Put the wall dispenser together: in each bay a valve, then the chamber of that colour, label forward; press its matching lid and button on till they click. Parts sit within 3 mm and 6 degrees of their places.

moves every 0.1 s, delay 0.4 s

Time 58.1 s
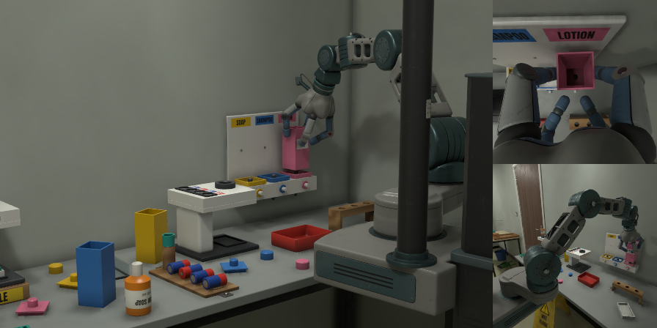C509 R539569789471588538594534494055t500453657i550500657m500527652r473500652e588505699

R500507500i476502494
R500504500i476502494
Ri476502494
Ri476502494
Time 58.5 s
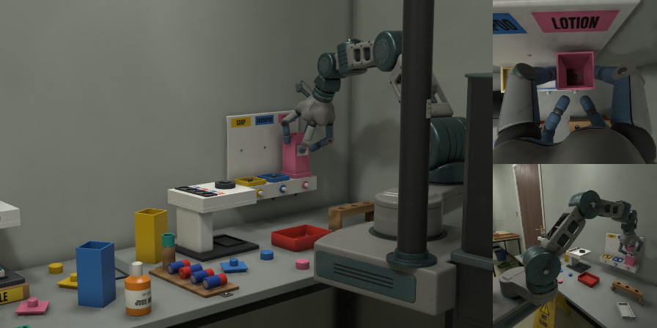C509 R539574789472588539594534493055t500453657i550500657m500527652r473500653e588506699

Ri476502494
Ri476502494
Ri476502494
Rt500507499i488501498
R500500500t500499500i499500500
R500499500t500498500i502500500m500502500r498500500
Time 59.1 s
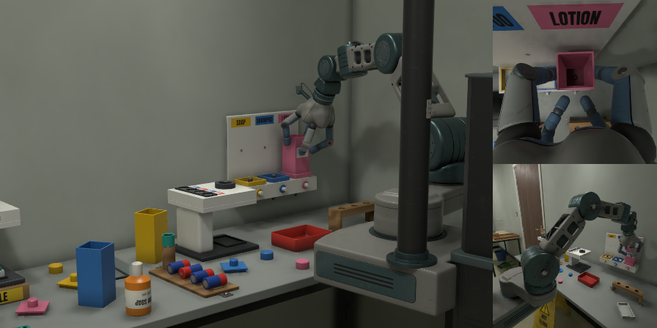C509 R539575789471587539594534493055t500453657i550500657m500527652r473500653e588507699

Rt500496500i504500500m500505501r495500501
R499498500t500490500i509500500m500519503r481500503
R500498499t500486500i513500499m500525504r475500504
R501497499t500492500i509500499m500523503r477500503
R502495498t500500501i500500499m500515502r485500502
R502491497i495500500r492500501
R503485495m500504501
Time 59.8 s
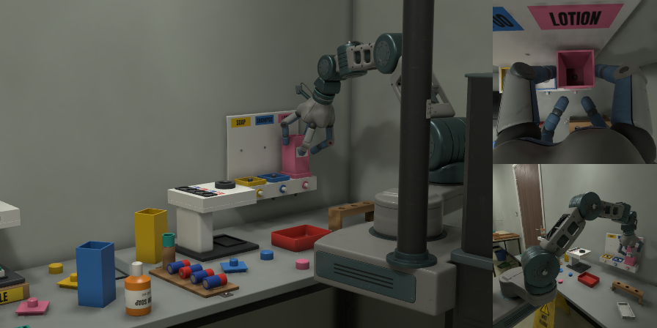C509 R539575789471588539594534493067t500447657i555500658m500533654r467500654e588507699

R501479489t500499500i499500501m500504501r496500501
R497475480r497500500
R489477469
R480481459
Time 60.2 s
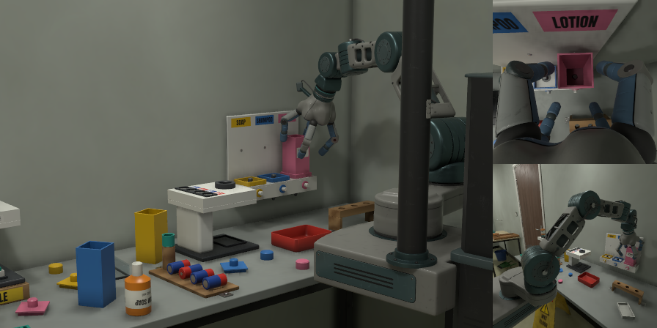C509 R540572788472588539594534493096t500441658i561500657m500556657r444500657e589506698

R473487453499499499500r499500500
R470492452
R468496453499496498500
R468498453498492496500
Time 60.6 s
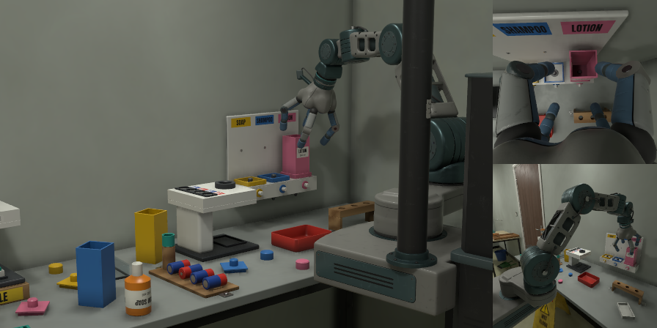C509 R539563780471587539594534493100t500440658i560500658m500559658r441500658e590501691

R467499454498486494500
R466501455497481492500e489502494
R466503455497477491500e485503498
R466504455496476492500
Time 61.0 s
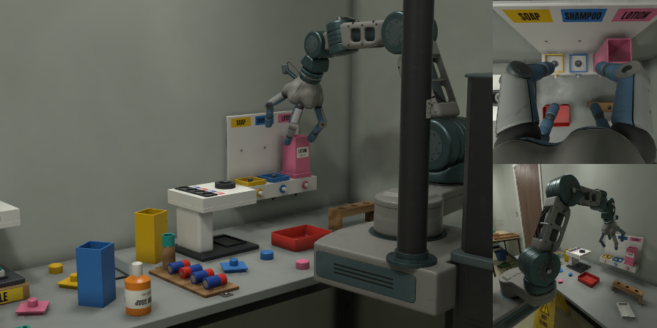C509 R527559760472588538594533495101t500440658i560500658m500560658r440500658e589495678

R464504456496475493500
R464505457496474493500
R464506457496474494500
R464508457496474495500
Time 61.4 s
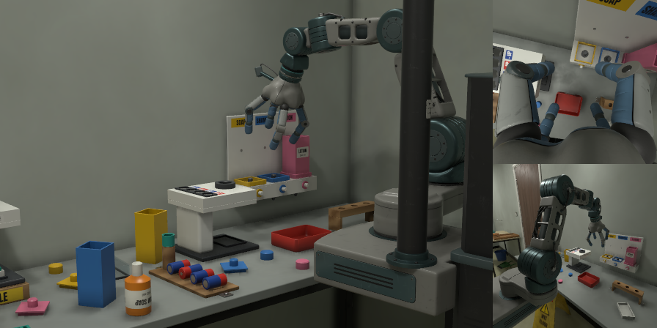C509 R513559740473592528596522519101t500440658i560500658m500560658r440500658e585494674

R464508458496474496500
R464508458496474497500
R463509458495474498500
R463510459495474499500e467513509
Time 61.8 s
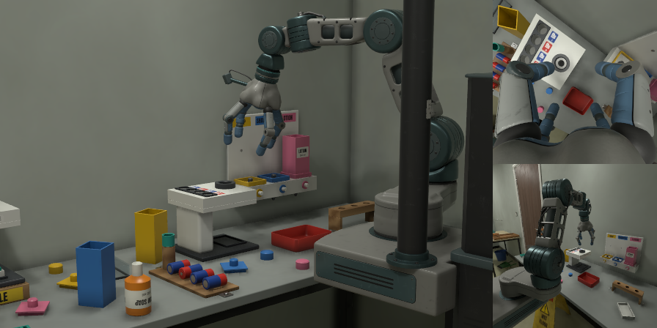C509 R498561721475596513584515553101t500440658i560500658m500560658r440500658e576495675

R463511460495474500500
R463512460495474501500
R461512460495475502500
R461513460495475503500
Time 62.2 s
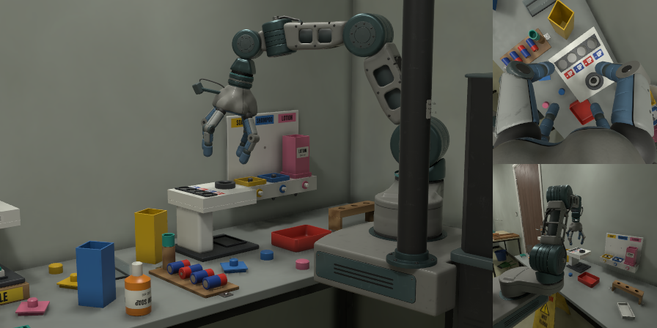C509 R485565704477597501562514577101t500440658i560500658m500560658r440500658e564497677

R462513460494474504500
R462514461494474505500
R462515462494475505500e452520501
R462516461494475506500e451523499
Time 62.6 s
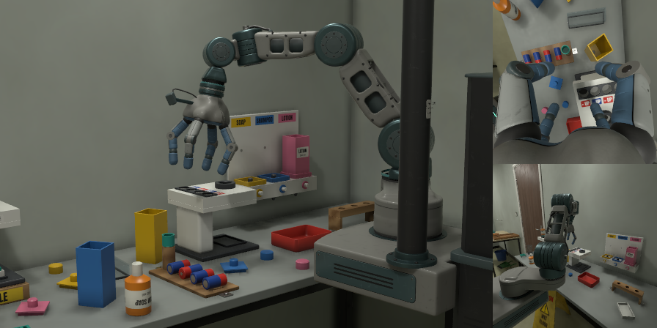C509 R469569686480597486529519594101t500440658i560500658m500560658r440500658e548502680

R462518462494476507500e450524497
R462520463494478507500
R465523466495483506500
R469526470496488505500
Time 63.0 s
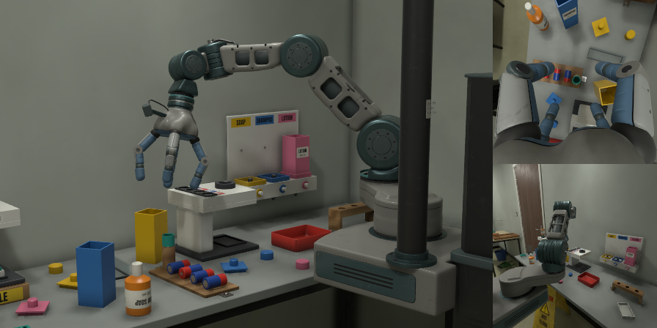C509 R451576667484594470487528595101t500440658i560500658m500560658r440500658e528509680

R476525477498493503500
R485521486499497502500
R492514493
R497507497500500501500
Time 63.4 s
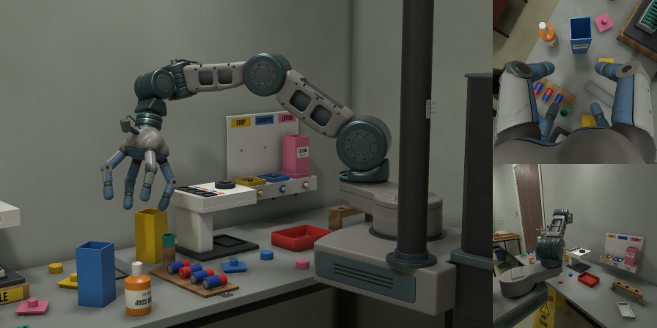C509 R436584651487590458455533583101t500440658i560500658m500560658r440500658e508519677

hold
R500501500
hold
R500500500
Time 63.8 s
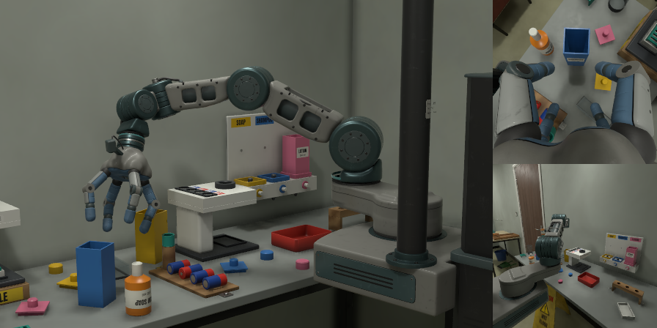C509 R429593643488588454448534579101t500440658i560500658m500560658r440500658e501525674

hold
hold
hold
R499501497
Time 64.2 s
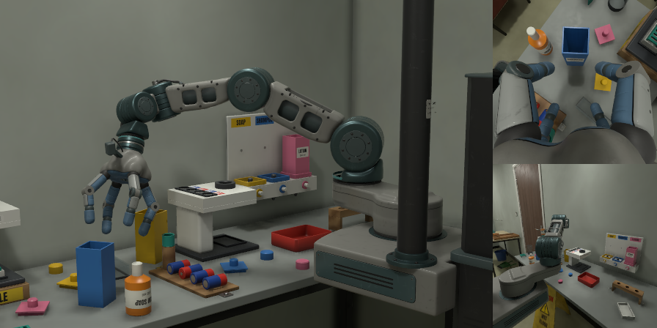C509 R428594643488588455448533579101t500440658i560500658m500560658r440500658e501526674

R498503492
R496506484e497507493
R494509479500501500500
R494511476500502500500
R494512477500502500500
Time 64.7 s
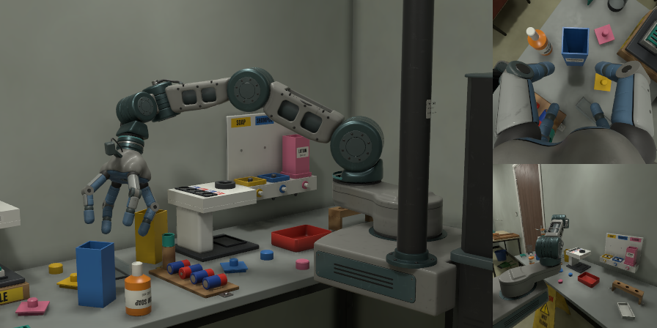C509 R428594643487588455448533579101t500440658i560500658m500560658r440500658e501526674

R495513480500502500500
R495514484
R497514490
R498512494t500506500i494500500m500495500r506500500
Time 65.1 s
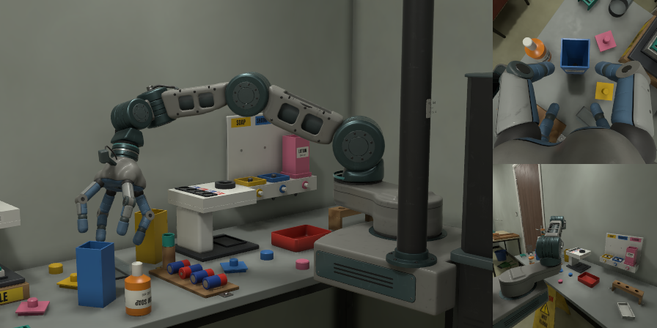C509 R426597636487588455449533579101t500440658i560500658m500560658r440500658e499528670

R499508498t500512500i488500500m500489500r512500500
R501505499t500512500i488500500m500488500r512500500
R501502500500501500500t500512500i488500500m500488500r512500500
Rt500501500i499500500
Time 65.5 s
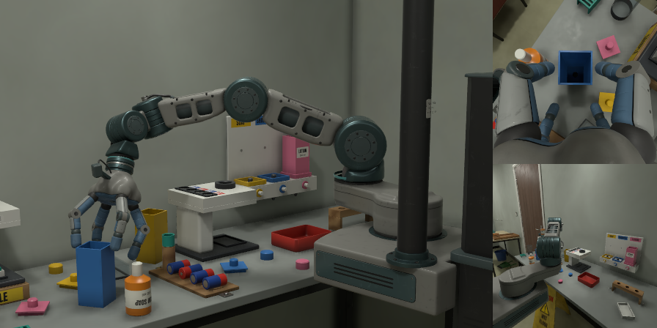C509 R424603627487588455451533580101t500440658i560500658m500560658r440500658e498531666

Rt500505498i490500498m500493498r507500498
Rt500511497i480500495m500486496r514500496
Rt500516496i473500493m500481494r519500494
Rr515500495
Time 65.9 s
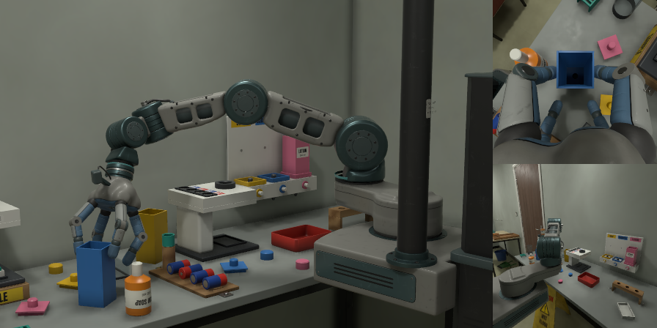C509 R424606627486588455451533580080t500450658i552500658m500550658r450500658e498532665

Rm500492497
Rm500498499r502500500
hold
R499499500
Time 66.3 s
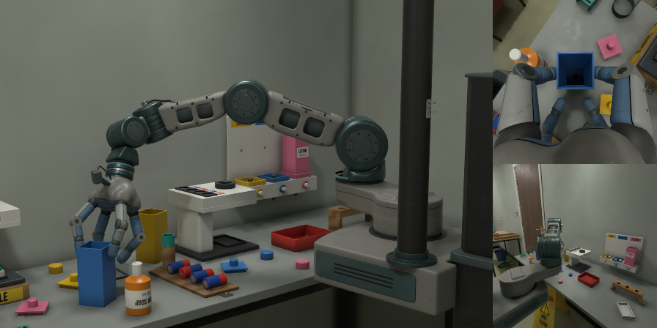C509 R424606627486588455451533581063t500452657i550500657m500534655r466500654e498532666

R499497499
R499489498
R499478497
R503468502501501499500e504485500
R511461513502504498500e512479505
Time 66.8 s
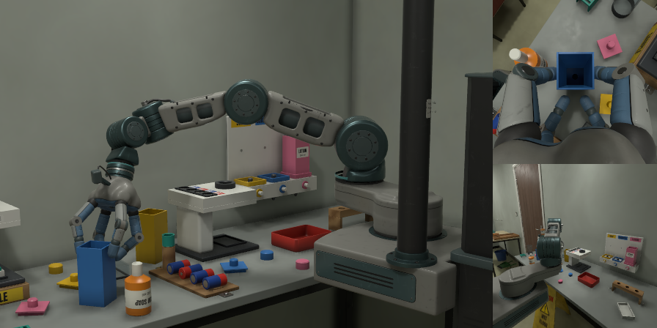C509 R424606627486588455451533581055t500453657i550500657m500526652r474500652e498532666

R518459525502510497500e522473510
R524462533503515495500e529471512
R526467536504519494500e534472511
R528472539505522493500e536475510
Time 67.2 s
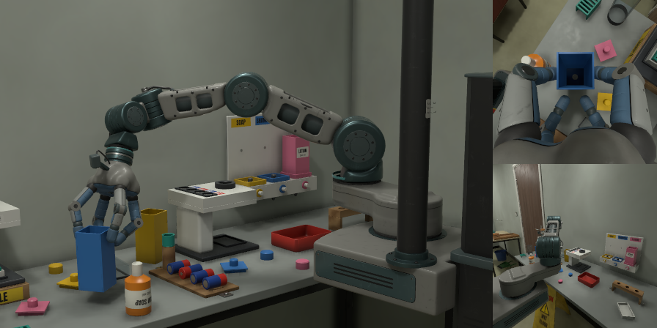C509 R424596627486589456453533582055t500453657i550500657m500526652r473500653e498528665

R529475541505524493500e537478509
R529477542505524494500e538480508
R529479542505524495500e538481506
R529480543505525496500e538484505
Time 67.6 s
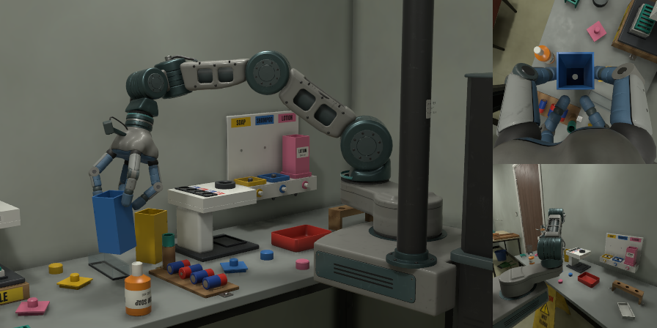C509 R434580642483592465476531592055t500453657i550500657m500526652r474500653e510516670

R530482544505525497500
R530483544505525498500
R530484544504525499500
R530485544504525499500
